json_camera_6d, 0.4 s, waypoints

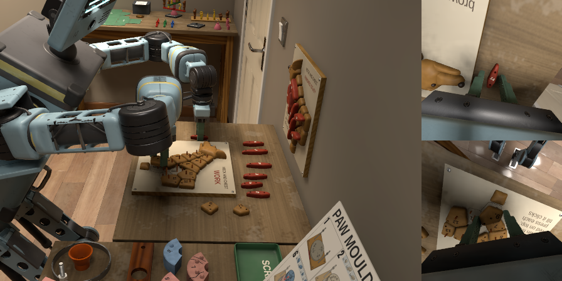R -152 49 1256, -6 88 47, -59 -41 69, 50. L -37 -19 1468, -6 88 47, -10 -47 87, 33. Camera 695, 6 -88 -47
{"right": {"position": [-0.152, 0.049, 1.256], "rotation": [-0.805, 0.232, -0.545, -0.589, -0.413, 0.695], "gripper": 0.050}, "left": {"position": [-0.037, -0.019, 1.468], "rotation": [-0.993, -0.003, -0.119, -0.103, -0.475, 0.874], "gripper": 0.033}}

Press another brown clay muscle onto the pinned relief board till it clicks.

{"right": {"position": [-0.152, 0.055, 1.259], "rotation": [-0.805, 0.232, -0.545, -0.589, -0.412, 0.695], "gripper": 0.041}, "left": {"position": [-0.038, -0.019, 1.467], "rotation": [-0.993, -0.003, -0.118, -0.103, -0.474, 0.874], "gripper": 0.000}}
